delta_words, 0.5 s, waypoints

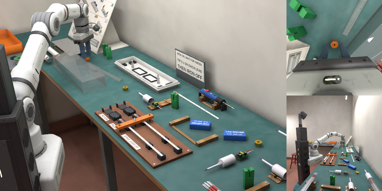R -344 727 2021, 0 100 -1, -43 -1 -90, 37. Base. Camera 761, -4 43 90, 100 8 0

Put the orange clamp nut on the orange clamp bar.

R down 18 tipaway 0 B500500500
